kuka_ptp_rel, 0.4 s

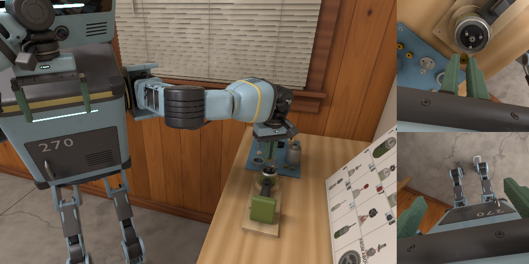R joints 136 6 -59 103 -59 115 -71, 299 2 370, 0 0 -100, 0 -100 0, 110. L joints 126 -2 96 105 80 81 66, 347 576 117, -1 0 -100, -21 -98 0, 11. Torso joints 427. Base. Camera 930 72 615, -80 35 -48, 40 92 -1

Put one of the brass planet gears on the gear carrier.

R: PTP_REL {A1 -0.05, A2 0.10, A3 0.02, A4 0.06, A5 0.00, A6 0.01, A7 -0.04}
L: PTP_REL {A1 -0.60, A2 -1.19, A3 0.74, A4 -0.18, A5 0.69, A6 -0.13, A7 1.14}
L: GRIP(5.8)
